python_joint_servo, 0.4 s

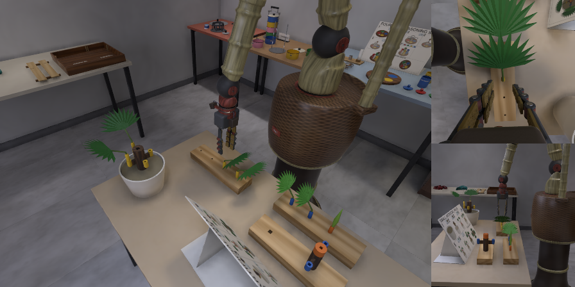R joints 0 15 47 104 1 14 -110, 454 3 164, 1 0 -100, 94 34 1, 44. Torso joints 318. Camera 797 706 827, -30 -71 -64, -92 39 0
arm.servo_j([-0.003, 0.260, 0.822, 1.808, 0.009, 0.243, -1.928])
arm.gripper.move(0.044)
torso.move(0.318)

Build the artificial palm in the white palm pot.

arm.servo_j([-0.004, 0.301, 0.836, 1.779, 0.005, 0.217, -1.928])
arm.gripper.move(0.034)
